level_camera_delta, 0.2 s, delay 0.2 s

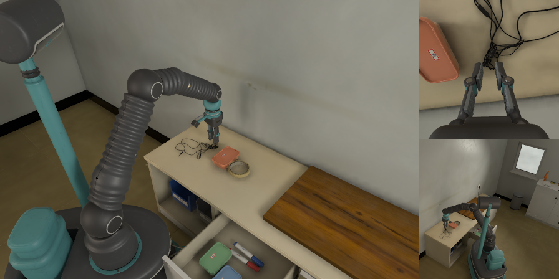R -18 826 1080, -1 100 -1, -62 0 78, 22. Camera 1282, -3 61 79, 100 4 0

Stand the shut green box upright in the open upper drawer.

R492506498500532499500
